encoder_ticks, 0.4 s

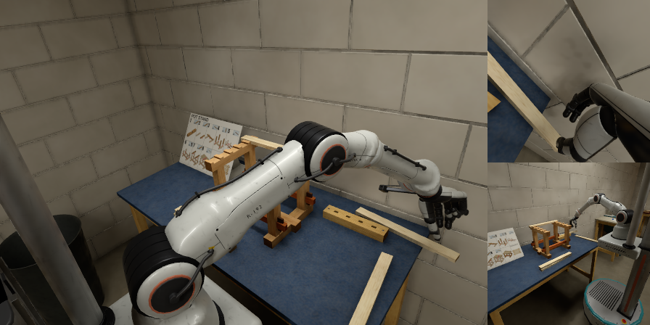R joints 18 64 60 -22 18 -11, 862 -281 92, 0 -32 -95, 100 -4 2, 46, tips 21 33 177, 34 100 178, 9 100 178, -14 57 94, -30 55 84. Torso joints 588. Base. Camera -75 -380 804, 60 64 -47, 69 -72 -10
2250,2774,2728,1797,2251,1924,46,21,33,177,34,100,178,9,100,178,-14,57,94,-30,55,84,588,0,0,2048

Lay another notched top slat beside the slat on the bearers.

2221,2724,2780,2020,2293,1842,46,21,33,177,34,101,178,9,100,178,-14,57,94,-30,55,84,588,0,0,2048
